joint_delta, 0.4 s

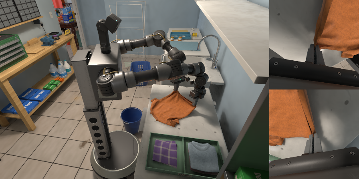R joints 100 -4 -134 46 -66 39 27, 655 -131 927, -7 -3 -100, 90 43 -7, 2. L joints 103 2 -121 77 -62 23 103, 566 59 929, -6 -3 -100, -90 -44 7, 3. Torso joints 741. Base. Camera 206 -995 1713, 1 81 -58, 100 -5 -4

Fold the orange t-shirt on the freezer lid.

R458473475421545506496498 L476490473462516462476497 B500500500
